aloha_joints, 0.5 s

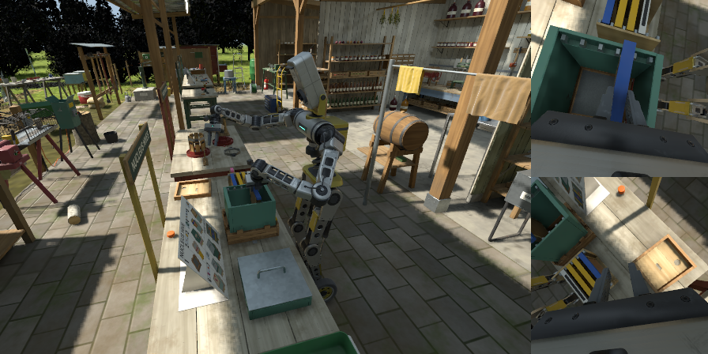R joints 70 39 -41 69 -100 94 -38, 588 -255 358, 24 43 -87, 86 -51 -1, 32. L joints 39 45 -37 107 -95 85 -46, 418 142 236, 0 -56 -83, -100 0 0, 21. Torso joints 476. Base. Camera 657 1280 901, -22 -86 -46, -97 26 -1
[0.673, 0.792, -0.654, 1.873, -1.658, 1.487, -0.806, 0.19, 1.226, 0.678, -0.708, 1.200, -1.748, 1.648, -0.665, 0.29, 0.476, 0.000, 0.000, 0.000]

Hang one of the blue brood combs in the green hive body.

[0.644, 0.797, -0.657, 1.872, -1.671, 1.457, -0.827, 0.00, 1.226, 0.679, -0.708, 1.201, -1.748, 1.648, -0.664, 0.29, 0.476, 0.000, 0.000, 0.000]
